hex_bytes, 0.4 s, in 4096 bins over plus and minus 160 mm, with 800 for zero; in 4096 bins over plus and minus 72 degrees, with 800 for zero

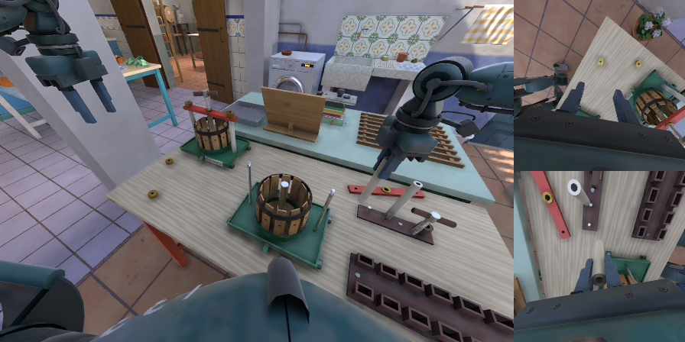R 314 293 317, 1 100 -1, -12 -1 -99, 19. L -386 181 407, -1 100 -2, 13 2 99, 53. Base. Head 7 43. Camera 509, 0 68 73, 100 0 0

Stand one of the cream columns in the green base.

3D481A5F9800800800FF9800800800800800800845800800800800800
